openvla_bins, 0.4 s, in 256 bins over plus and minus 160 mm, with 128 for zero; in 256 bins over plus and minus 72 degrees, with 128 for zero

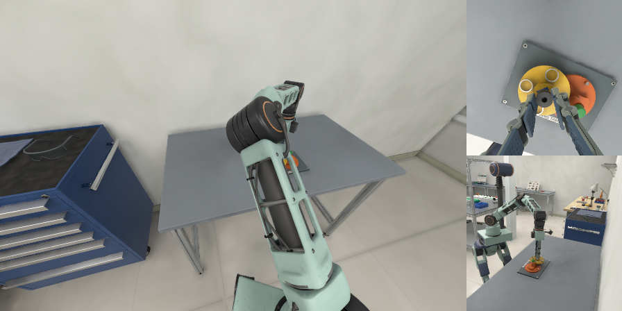R 215 -20 745, 1 75 66, 62 -53 58, 27. Base. Head 15 42. Camera 574, 0 -75 -66

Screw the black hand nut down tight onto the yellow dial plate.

128 130 130 128 128 128 43 128 128 128 128 128
